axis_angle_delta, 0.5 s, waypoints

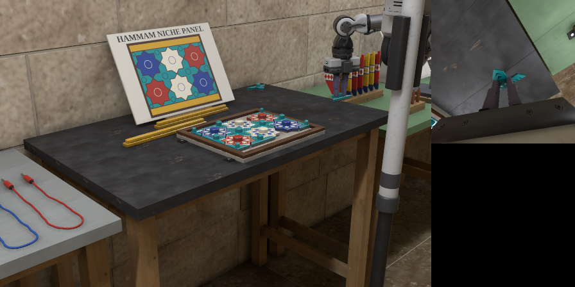R 550 -75 60, 0 0 -100, -26 -97 0, 17. Base. Camera -694 1164 504, 81 -48 -34, -52 -85 -2

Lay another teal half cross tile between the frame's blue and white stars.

position: -4.7 18.5 2.2; rotation: 0.03 0.09 1.00 2.5; gripper: 1.5
base: 0.0 0.0 0.0
